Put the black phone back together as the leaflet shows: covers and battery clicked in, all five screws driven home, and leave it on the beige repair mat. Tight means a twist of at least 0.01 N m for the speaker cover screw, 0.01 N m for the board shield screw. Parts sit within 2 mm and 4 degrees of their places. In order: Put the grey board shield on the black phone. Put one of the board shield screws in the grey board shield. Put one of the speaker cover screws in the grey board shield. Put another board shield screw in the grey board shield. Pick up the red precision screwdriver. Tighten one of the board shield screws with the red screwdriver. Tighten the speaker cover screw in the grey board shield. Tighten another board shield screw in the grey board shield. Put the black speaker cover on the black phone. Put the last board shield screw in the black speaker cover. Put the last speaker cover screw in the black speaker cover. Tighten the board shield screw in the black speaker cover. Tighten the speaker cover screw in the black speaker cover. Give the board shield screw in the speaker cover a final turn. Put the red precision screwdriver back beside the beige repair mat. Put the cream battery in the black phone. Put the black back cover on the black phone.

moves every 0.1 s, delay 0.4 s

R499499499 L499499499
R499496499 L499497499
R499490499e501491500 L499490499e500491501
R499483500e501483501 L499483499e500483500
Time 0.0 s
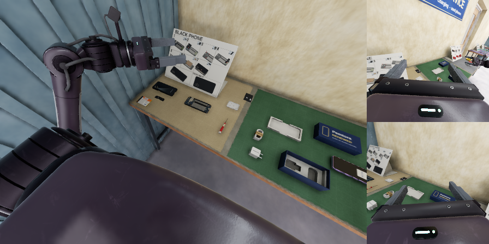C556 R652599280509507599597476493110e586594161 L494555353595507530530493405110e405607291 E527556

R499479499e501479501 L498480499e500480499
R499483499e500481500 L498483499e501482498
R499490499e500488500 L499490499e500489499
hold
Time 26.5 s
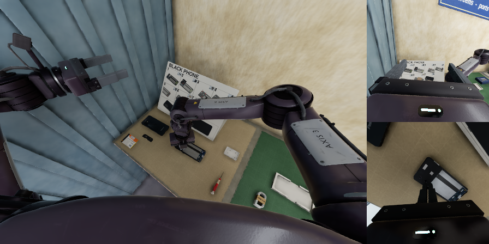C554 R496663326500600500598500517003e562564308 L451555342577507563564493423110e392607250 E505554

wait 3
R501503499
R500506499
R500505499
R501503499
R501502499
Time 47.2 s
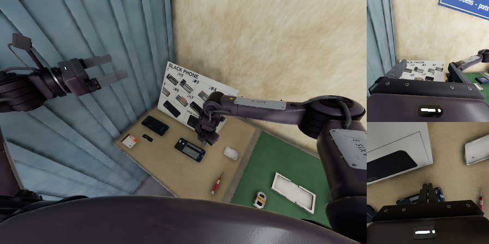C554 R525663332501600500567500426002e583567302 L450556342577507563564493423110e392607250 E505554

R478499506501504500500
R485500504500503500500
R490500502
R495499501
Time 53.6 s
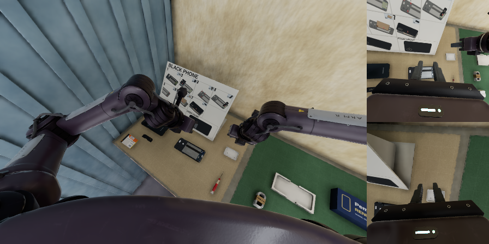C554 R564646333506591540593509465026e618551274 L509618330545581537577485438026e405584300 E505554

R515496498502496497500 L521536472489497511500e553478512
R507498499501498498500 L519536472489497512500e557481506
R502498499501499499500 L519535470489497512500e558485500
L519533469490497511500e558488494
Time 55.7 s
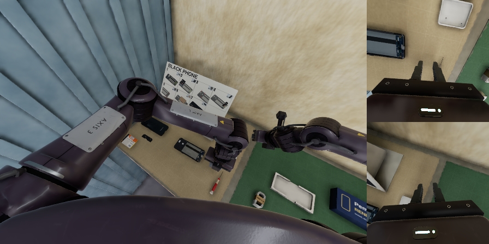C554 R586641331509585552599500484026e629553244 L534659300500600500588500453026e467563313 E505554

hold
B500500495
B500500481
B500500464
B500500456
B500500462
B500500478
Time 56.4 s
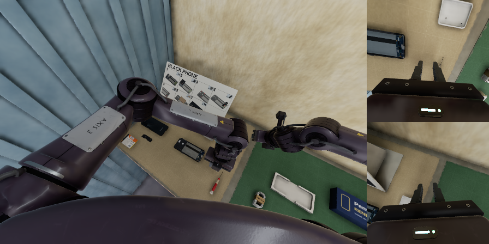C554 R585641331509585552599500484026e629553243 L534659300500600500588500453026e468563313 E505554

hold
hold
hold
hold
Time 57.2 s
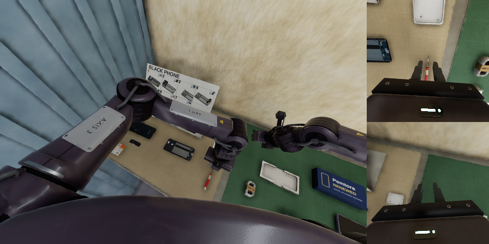C554 R585641331509585552599500484026e629553244 L534659300500600500588500453026e467563313 E505554

L498501499500500500490
R499499499 L498511499
L499521498
L499519498500501499500
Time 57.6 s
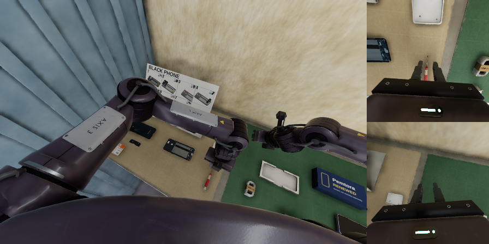C554 R585641331509585552599500484026e628553244 L534659300500600500588500453026e467563313 E505554

L499512499
L498507499
L498504499
hold
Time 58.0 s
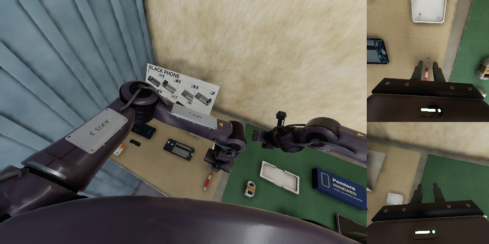C554 R586641331509585552599500484026e629553244 L534664299499600500588500452019e468566312 E505554

hold
L499501499
hold
hold
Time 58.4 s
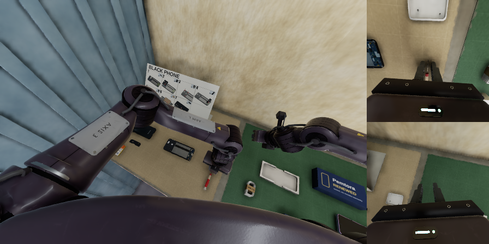C554 R586641331509585552599500484026e629553244 L534668299500600500588500452016e468568311 E505554

L499500499
L499499499500500500484
hold
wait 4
L499498499
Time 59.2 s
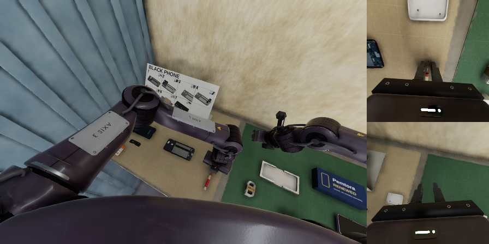C554 R586641331509585552599500484026e629553244 L534668299500600500588500452016e468568311 E505554

L499492499
L499485500500499500500
L497481502500497499500
L494480504500493497500
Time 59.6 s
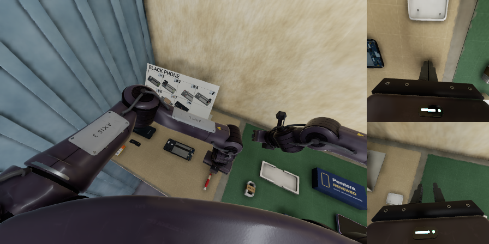C554 R586641331509585552599500484026e629553244 L534668299500600500588500452001e468568312 E505554

L491484508499484493500
L489488512498477490500
L487491513497474489500
R497498499500500501500 L486493513496474489500
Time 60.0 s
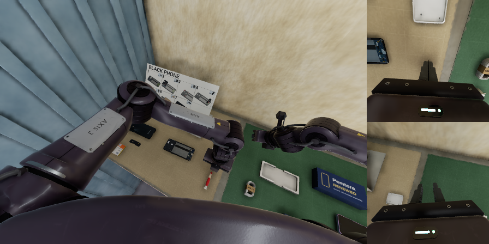C554 R585641331509585552599500484026e628553244 L533662300502600500589498455001e466565313 E505554

R488495497499499505500 L487493513494475489500
R476492495498497509500 L487492513493475489500
R463488493497495514500 L486492513492475489500
R453484491495494518500 L486492514492475489500
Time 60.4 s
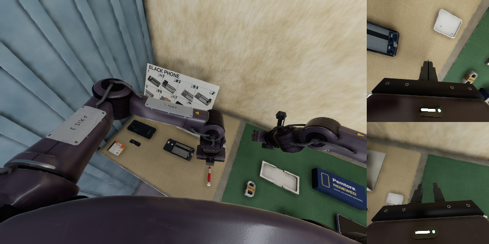C554 R585641331508585552599500484026e629553244 L529657305517599499598483489001e450566316 E505554

R450483491494494520500 L487493514490475489500
R450482491495494520500 L487493513489476489500e463507487
R450482491494493520500 L486492513488477490500
R450482490494493520500 L487491513487477490500
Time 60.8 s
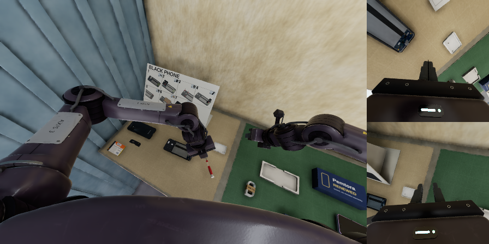C554 R576638329494587550598513488026e629553243 L524654311531595498592470524001e430571315 E505554

R451481490493494520500 L487492514486478489500
R453482490493494519500e497496515 L486492514485478489500
R461485493495494515500e497495516 L486491514484479489500
R472489494496496511500 L487491513484480490500
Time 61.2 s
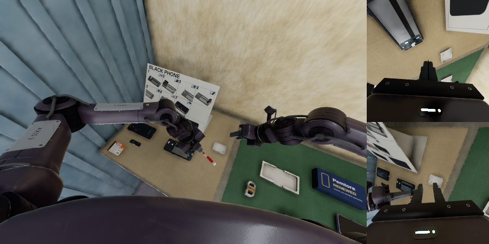C554 R551629325460583538589545495026e629552245 L518650318549587498567464565001e413574309 E505554

R483493496497498507500 L489493510487484492500
R491496497499499504500 L492495507490489494500
R497498498500499502500 L495497504494494496500
L498498502497497498500
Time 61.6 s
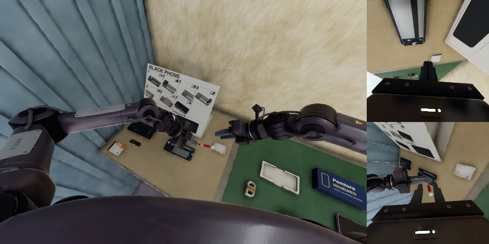C554 R535623322439575527577564497026e628551251 L513647324562579497539472588001e401577300 E505554

L499499500
hold
hold
hold
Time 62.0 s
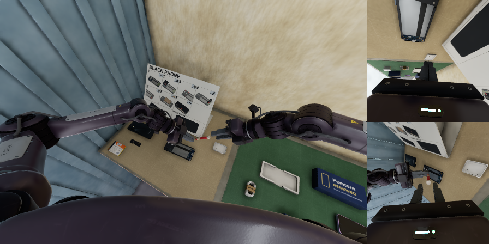C554 R530621321433571524572569497026e628551252 L509645328570572497520484597001e396579295 E505554

hold
R499499499
L500499498
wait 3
R493507501
R486515504
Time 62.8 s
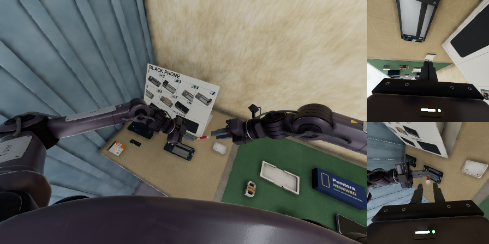C554 R530621321433571524572569497026e628551252 L509645328570571497519485597001e396579295 E505554

R481520506
R479521507
R478522507
R478522506
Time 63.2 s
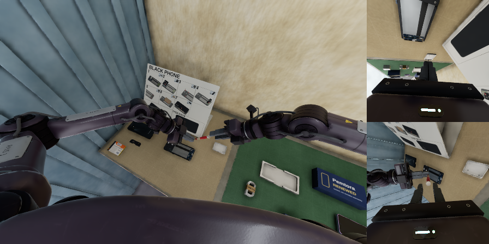C554 R529623321433571524572569497026e627551254 L509645328570572497519485597001e396579295 E505554

R480519505e485508527
R483516504e486506523
R488512503e490504516 L500500499
R493507501
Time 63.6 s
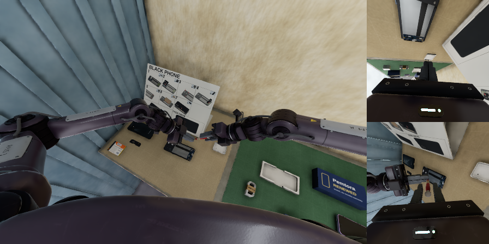C554 R518634325433571523572569497026e622554266 L509645328570571497519485597001e396579295 E505554

R497502500
R499500499
hold
R500499499500500500474
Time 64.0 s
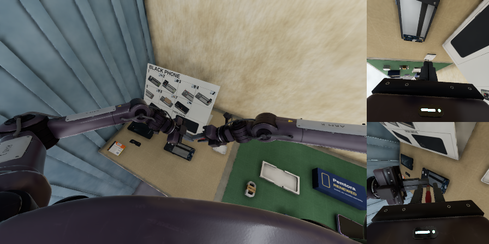C554 R512640326433571523572569497026e617556276 L509645328570571497519485597001e396579295 E505554

hold
hold
hold
hold
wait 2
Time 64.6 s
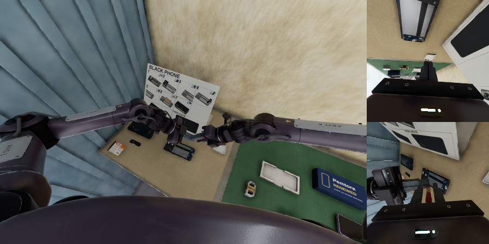C554 R512641327433571524572569497026e616557277 L509645328570571497519485597001e396579295 E505554

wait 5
R500500499
hold
hold
L500499499500500500514
hold
hold
hold
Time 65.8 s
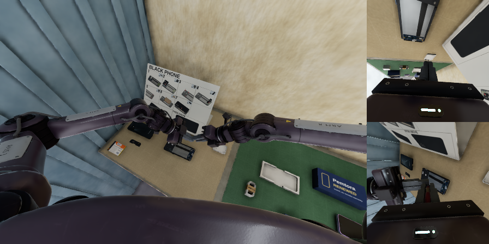C554 R512641327433571524572569497011e616557277 L509645328570571497519485597001e396579295 E505554

R500499499
hold
L497497499
L493493499
L487489499500500500515
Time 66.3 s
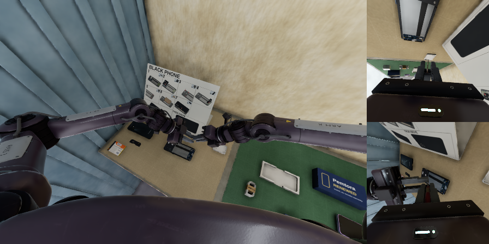C554 R512641327433571524572569497011e616557277 L509645328570571497519485597015e396579295 E505554

L482485500501500500500
R498501498503496497500 L473487500507504503500
R494503498509489492500 L460495500518510509500
R489505498515480486500 L452501500524514514500e478478483
R485507496519471481500 L449502500525516516500
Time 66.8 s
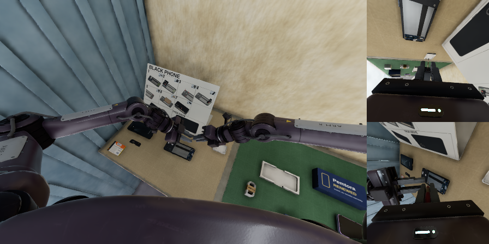C554 R512641327433571524572569497011e616557276 L506642328570572497519485597015e393577294 E505554

R484509496520466479500 L448502500524518517500
R484509496520464479500e462480534 L448503500522518518500
R484508496518462480500 L448502500521518519500
R484508496516461480500 L448501500520519520500
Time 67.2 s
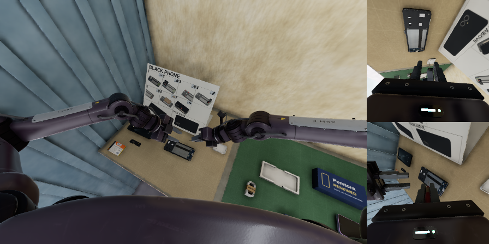C554 R509642327438575522578559518011e612555282 L490639328560579506534467588030e384569287 E505554

R485508495514460481500 L449502499518520522500
R485507496513459482500 L448501499516520523500
R485507496511458482500e444481516 L449500500514519523500
R485507495508457483500e442481511 L449500500513519525500
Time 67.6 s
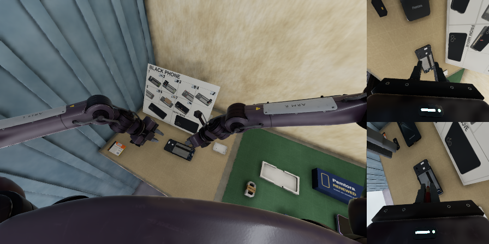C554 R502647325453587516565521573011e597547296 L467641329541588522566454560030e376563275 E505554

R485507495506457484500 L454500499510518523500
R485507496504456485500 L466500498507514518500
R488507496502459486500e452497500 L478500499505509512500
R489505497500466489500e468510501 L488499500502504507500
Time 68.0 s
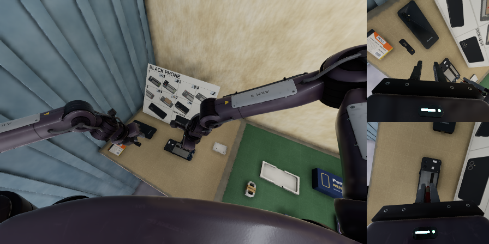C554 R495650324471595510509492599011e574539305 L444641329519591536592471525030e371558263 E505554

R492504497499473492500e481516502 L495499499501502503500
R495502498499480495500e485513501
R497501498500487497500e490511501
R497501497500492498500
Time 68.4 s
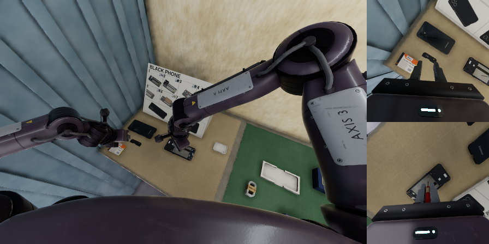C554 R489653323488599504450490586011e551534306 L429641329503590544600495503030e370555254 E505554

R499500498500496499500e495505500 L501499499
Re500506501
hold
hold
